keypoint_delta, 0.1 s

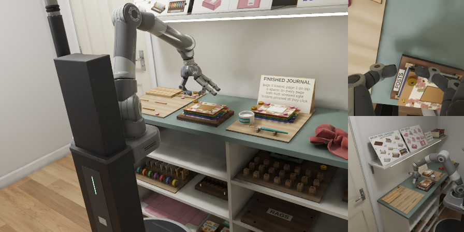R 61 531 1615, 10 99 1, 91 -9 -41, 35, tips 0 -31 158, 30 125 157, 0 28 161, -30 124 157. Base. Camera 1435, -4 37 93, 99 11 0

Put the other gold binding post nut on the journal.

R495510554519499512504499504t500501499i500500500m500500500r500501500 B500500500
